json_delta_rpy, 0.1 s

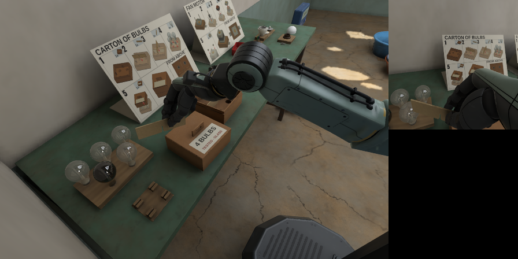R 565 134 172, 30 44 -85, 85 -53 3, 0, tips 19 49 148, 31 64 150, 8 66 149, -14 52 67. Camera 246 413 546, 46 -54 -71, -80 -60 -6

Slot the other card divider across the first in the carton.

{"arm": {"position": {"x": 4.0, "y": -19.3, "z": 3.9}, "rotation": {"roll": 0.1, "pitch": 0.1, "yaw": -3.5}}}
